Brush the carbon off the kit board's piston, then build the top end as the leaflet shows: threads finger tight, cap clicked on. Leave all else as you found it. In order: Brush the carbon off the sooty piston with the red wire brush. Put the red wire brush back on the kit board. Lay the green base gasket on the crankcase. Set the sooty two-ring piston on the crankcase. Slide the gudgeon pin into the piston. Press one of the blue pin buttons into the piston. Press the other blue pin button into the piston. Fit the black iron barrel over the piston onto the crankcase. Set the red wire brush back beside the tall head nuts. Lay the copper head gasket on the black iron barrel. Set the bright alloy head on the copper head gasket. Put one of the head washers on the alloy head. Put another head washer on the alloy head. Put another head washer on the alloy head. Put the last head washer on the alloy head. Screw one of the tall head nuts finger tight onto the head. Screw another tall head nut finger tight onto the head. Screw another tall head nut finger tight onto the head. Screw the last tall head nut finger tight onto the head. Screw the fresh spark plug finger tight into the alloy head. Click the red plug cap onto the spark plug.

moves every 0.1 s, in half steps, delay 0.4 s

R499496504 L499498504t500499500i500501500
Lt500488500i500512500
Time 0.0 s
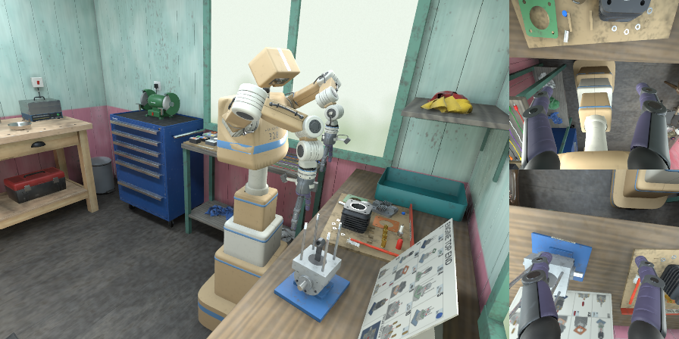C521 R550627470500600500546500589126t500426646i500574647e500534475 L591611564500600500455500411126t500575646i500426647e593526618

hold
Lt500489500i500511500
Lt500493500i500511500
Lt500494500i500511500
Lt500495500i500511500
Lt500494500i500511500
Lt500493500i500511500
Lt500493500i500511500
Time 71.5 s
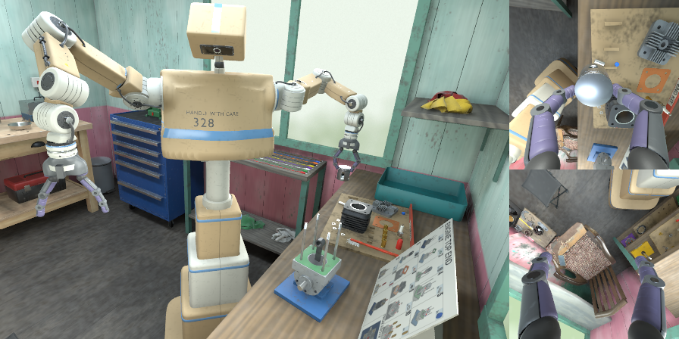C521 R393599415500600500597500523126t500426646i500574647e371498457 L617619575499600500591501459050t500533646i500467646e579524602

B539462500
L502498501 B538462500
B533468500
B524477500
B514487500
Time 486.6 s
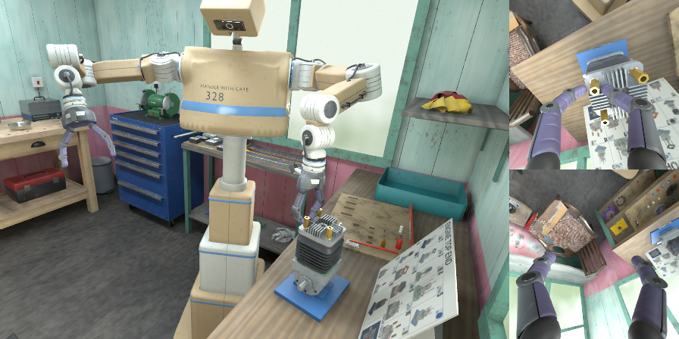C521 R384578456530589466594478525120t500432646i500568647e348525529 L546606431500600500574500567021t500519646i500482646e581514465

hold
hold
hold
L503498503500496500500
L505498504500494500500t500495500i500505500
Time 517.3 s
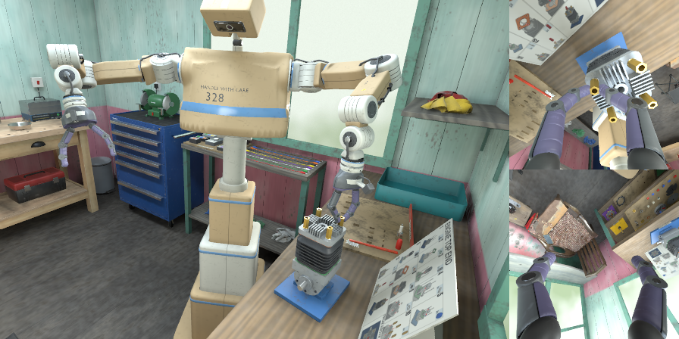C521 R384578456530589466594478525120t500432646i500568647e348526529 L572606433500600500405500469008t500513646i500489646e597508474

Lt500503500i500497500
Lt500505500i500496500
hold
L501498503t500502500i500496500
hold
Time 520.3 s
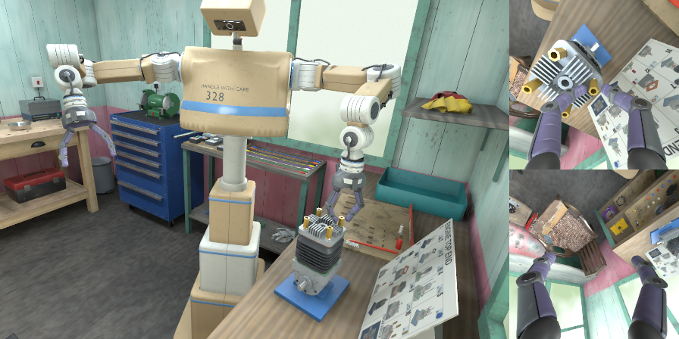C521 R384578456530589466594478525120t500432646i500568647e348525529 L572605433500600500597500524021t500519646i500481647e599514474

L501498503500394500500e498506495
L501498503500398500500
L501496504500440500500
L501498504499478502500
hold
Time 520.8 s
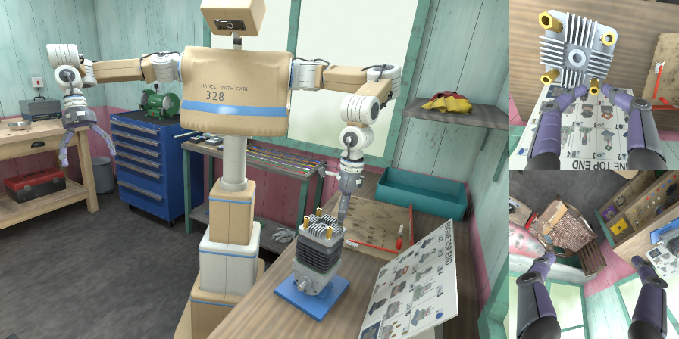C521 R384578456530589466594478525120t500432646i500568647e348525529 L572606433500600500532500595021t500519646i500481647e599514474

L501498503500500500500
hold
hold
L501496503500498500500
L501496503500496500500t500495500i500505500e489492494
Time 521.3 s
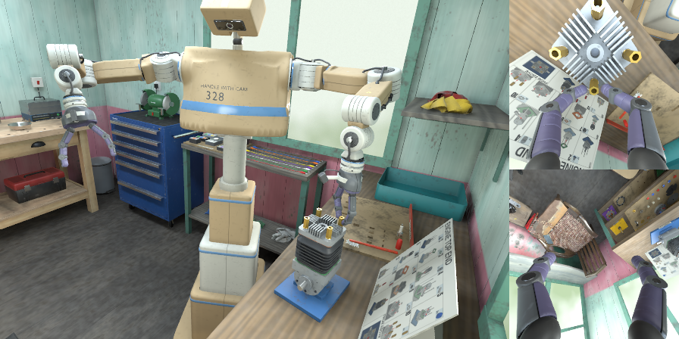C521 R384578456530589466594478525120t500432646i500568647e348525529 L572606433500600500483500599021t500519646i500481647e599516475

Re502502494 L501498503500496500500
Lt500495500i500505500e493496495
Re502512494 Lt500501500i500505500
Lt500497499i500505498
Lt500489495i500515493
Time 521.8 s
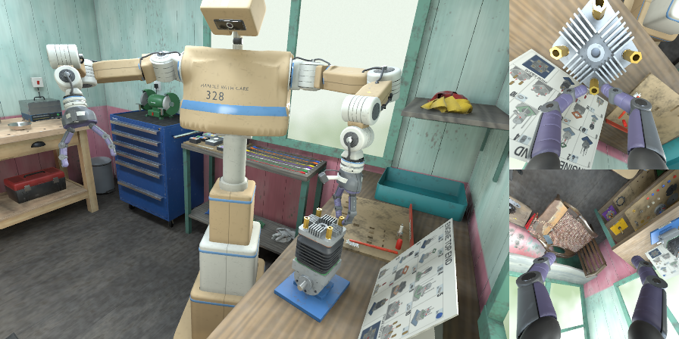C521 R384578456530589466594478525120t500432646i500568647e348524529 L572605433500600500482500598019t500518646i500482647e599515474

Lt500482492i500524487
L501496503t500481491i500526486
L501496503500508500500
L501496503500544500500t500482491e491488495
L501496503500584500500
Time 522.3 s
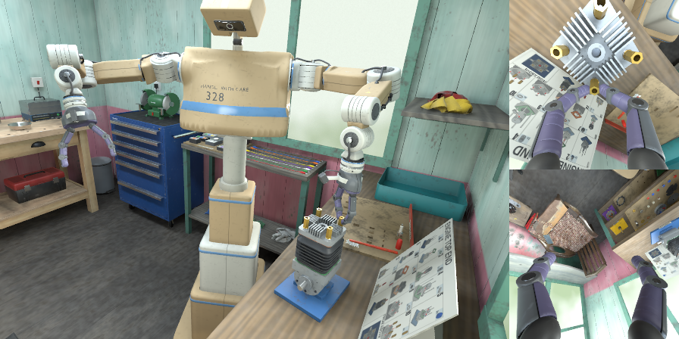C521 R384578456530589466594478525120t500432646i500568647e348526529 L572606433500600500481500598010t500514646i500487646e599515474

L501496503500602500500
L501496503500608500500
L501496503500610500500e491480495
L501496503500608500500
L501496504500606500500
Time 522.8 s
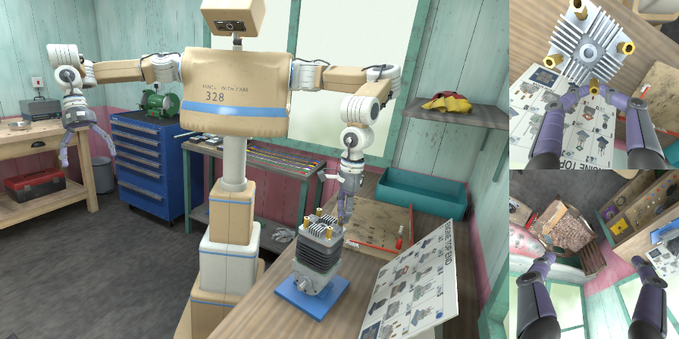C521 R384578456530589466594478525120t500432646i500568647e348526529 L572606433500600500514500599008t500513645i500488646e598514474

L501496504500608500500
L502496505500608500500
L502496505500606500500
L502496505500608500500e493498495
L502496505500608500500e495504496
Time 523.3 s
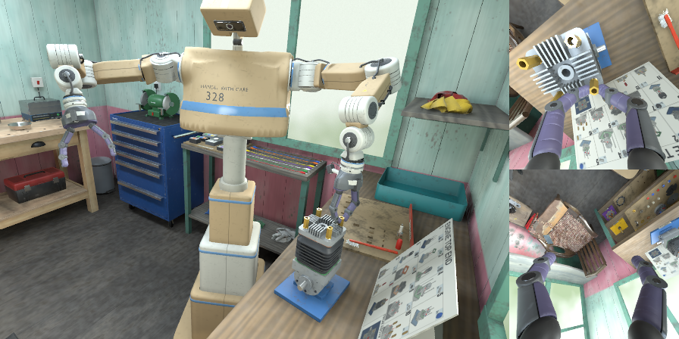C521 R384578456530589466594478525120t500432646i500568647e348526529 L572606433500600500591500541008t500513645i500488646e597510473

L503496503500608500500
L503496503500606500500e495504496
L503496503498606499500
L505496504500608500500e495506496
L505496504500606500500
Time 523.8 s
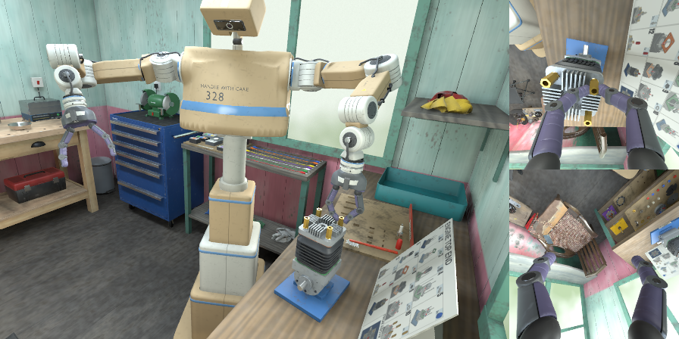C521 R384578456530589466594478525120t500432646i500568647e348525529 L571606433500600500583501444008t500513645i500488646e597508473

L505496504500608500500e493502495
L505496504498610499500
L506496502498606499500e498500499
L506496502500606500500
L504496501500606500500e495504496
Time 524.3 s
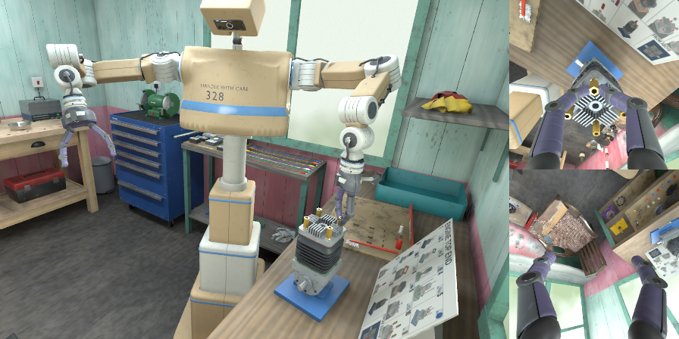C521 R384578456530589466594478525120t500432646i500568647e348525529 L571606433499600501498501400008t500513645i500488646e597508473

L504496501500606500500
L504496501500606500500e493500495
L504496501500608500500
L504496501500602500500t500486494i500519491
L504496501498562499500t500495498i500507497
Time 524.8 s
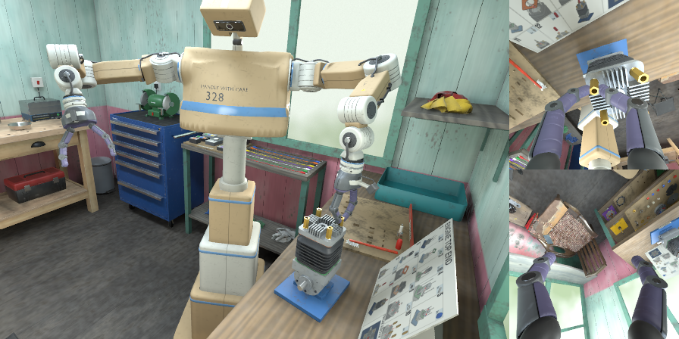C521 R384578456530589466594478525120t500432646i500568647e348526529 L572606433500600501414500450008t500513645i500488646e596508473

L504496501498522499500t500501500i500499500
Lt500503500i500497500
Lt500503500i500496500
hold
hold
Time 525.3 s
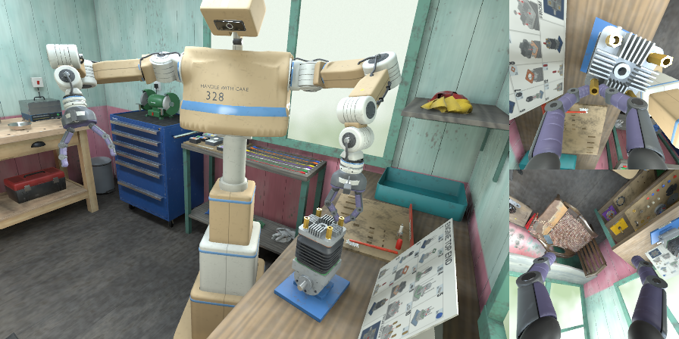C521 R384578456530589466594478525120t500432646i500568647e348525529 L572606433501600500406500533008t500513646i500488646e595507473

hold
L501496503500492500500
L501496503499456502500i500499500
L501498504499416502500t500501500i500498500
L501498504500396500500
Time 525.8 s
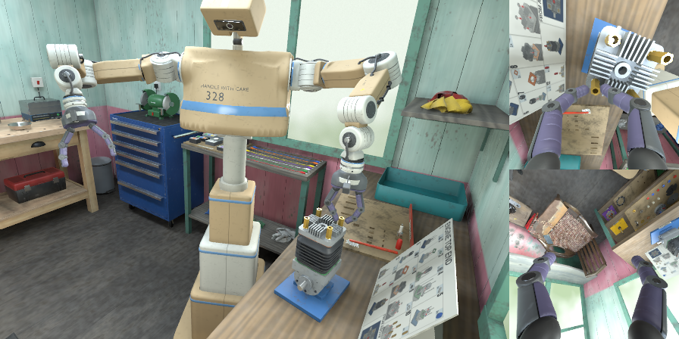C521 R384578456530589466594478525120t500432646i500568647e348525529 L572606433501600500406501535017t500518646i500484646e596507473

L501498503500394500500i500498501
L501498503500394500500t500501500
L501498504500394500500
L501498504500394500500
L501498503500394500500
